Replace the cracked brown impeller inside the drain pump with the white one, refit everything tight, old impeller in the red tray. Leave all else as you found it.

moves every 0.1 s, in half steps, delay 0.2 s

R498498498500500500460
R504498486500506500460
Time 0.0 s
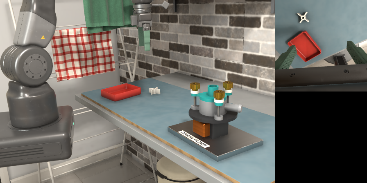C517 R503547543500600500516500401110e436441500

R511500468500514500460
R519500445500524500500
R524498429500534500460
R528498419500538500464
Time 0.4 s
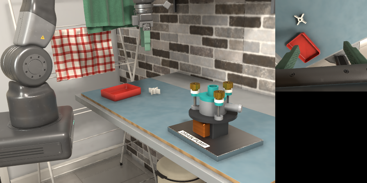C517 R505547539500600500509500400084e437441499

R530500417500538500500
R530500417500538498500
R528498417500540498500
R528498417500540500500
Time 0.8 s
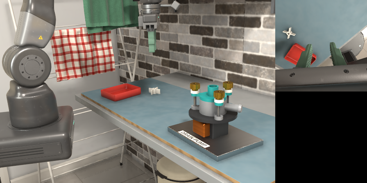C517 R511547522500600500481500402038e438440494

R528500419498538500500
R530500419498538500500
R530498419500538500500
R530498419500538500500
